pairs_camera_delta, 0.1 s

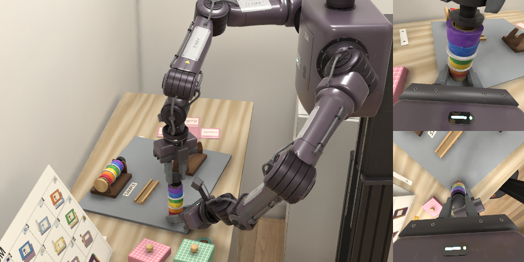R -57 126 1796, -1 86 51, 87 -24 44, 30. L -57 237 1860, -68 16 72, 62 -39 68, 42. Base. Camera 1171, 1 -86 -50

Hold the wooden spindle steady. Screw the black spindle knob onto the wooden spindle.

R: position x=+0 y=+1 z=+1 rotation rx=-0.6 ry=+23.6 rz=+13.5 grip=-8 | L: position x=+0 y=-1 z=+0 rotation rx=+0.1 ry=+0.0 rz=+0.0 grip=-10 | base forward=+0 left=+0 turn_left=+0.0
